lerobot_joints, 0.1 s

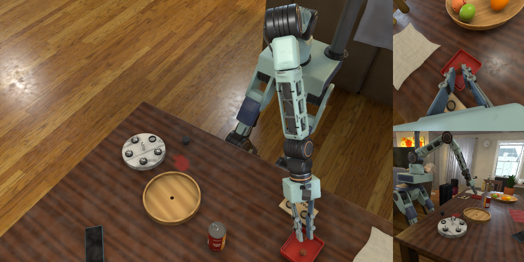R joints -8 55 25 102 26 -6 122, 575 350 72, 39 44 -81, 75 -66 0, 20. Torso joints 334. Camera 1171 373 1147, -52 -38 -76, -58 81 -1
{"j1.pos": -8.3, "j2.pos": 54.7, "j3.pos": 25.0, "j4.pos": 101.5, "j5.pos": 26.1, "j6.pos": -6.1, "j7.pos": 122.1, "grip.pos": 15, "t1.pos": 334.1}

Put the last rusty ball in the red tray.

{"j1.pos": -8.2, "j2.pos": 54.8, "j3.pos": 25.0, "j4.pos": 101.6, "j5.pos": 26.1, "j6.pos": -6.2, "j7.pos": 122.1, "grip.pos": 11, "t1.pos": 334.1}
